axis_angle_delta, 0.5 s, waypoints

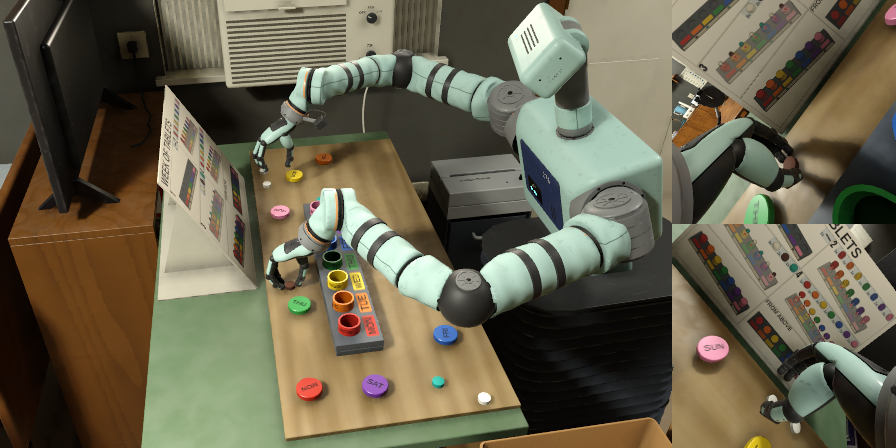R 652 -294 86, -1 0 -100, 100 9 -1, 39, tips 13 12 104, 18 64 105, 4 65 105. L 661 52 21, -1 0 -100, -98 17 1, 19, tips 13 -24 105, 18 -57 106, 3 -54 105. Base. Camera 734 1069 871, -13 -81 -57, -99 17 -1

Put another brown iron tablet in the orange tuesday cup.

right position: 2.5 -9.2 -2.9; rotation: 0.45 0.85 0.29 0.2; gripper: 3.7; thumb: 0.0 0.2 0.0; index: 0.0 0.0 0.1; middle: 0.0 -0.1 0.0
left position: -0.1 0.0 -0.4; rotation: 0.43 0.90 -0.11 0.5; gripper: 0.0; thumb: 0.1 -0.9 -0.3; index: -0.1 0.8 -0.2; middle: 0.0 0.5 -0.1
